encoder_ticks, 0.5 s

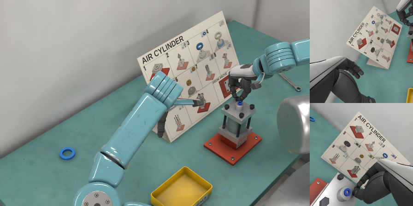R joints 147 36 -110 114 86 -68 72, 547 -117 171, 0 -1 -100, 99 11 0, 1, tips 16 35 124, 16 58 125, 7 45 64. L joints 129 52 -77 113 88 -87 47, 526 191 231, 0 0 -100, -96 28 0, 63, tips 15 -8 125, 21 -86 126, 4 -86 126. Torso joints 151. Base. Camera -159 618 1005, 64 -40 -66, -52 -85 0
3715,2455,791,3340,3025,1269,2869,1,16,35,124,16,58,125,7,45,64,3514,2640,1171,3339,3049,1060,2588,63,15,-8,125,21,-86,126,4,-86,126,151,0,0,2048

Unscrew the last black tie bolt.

3478,2551,1025,3177,3310,1311,1955,0,16,47,120,18,45,121,7,45,63,3514,2640,1170,3338,3049,1060,2588,64,15,-7,125,21,-86,126,4,-85,125,151,0,0,2048
